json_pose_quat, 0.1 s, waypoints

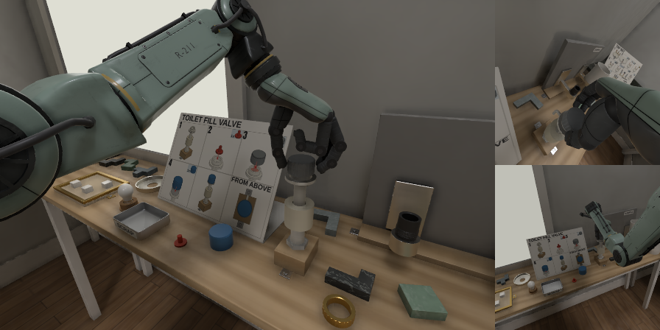R 677 13 238, 1 1 -100, 57 -82 0, 54, tips 19 19 148, 31 93 150, 8 93 150, -13 49 79. Base. Camera 298 -230 416, 64 67 -38, 71 -70 -4
{"arm": {"position": [0.677, 0.013, 0.238], "rotation": [0.004, -0.955, -0.297, -0.005], "gripper": 0.054, "thumb": [0.019, 0.019, 0.148], "index": [0.031, 0.093, 0.150], "middle": [0.008, 0.093, 0.150], "ring": [-0.013, 0.049, 0.079]}, "base": [0.000, 0.000, 0.000]}

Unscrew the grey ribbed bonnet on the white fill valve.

{"arm": {"position": [0.677, 0.014, 0.239], "rotation": [0.002, -0.991, -0.136, -0.001], "gripper": 0.052, "thumb": [0.019, 0.021, 0.148], "index": [0.031, 0.091, 0.150], "middle": [0.008, 0.091, 0.150]}, "base": [-0.001, 0.000, 0.000]}
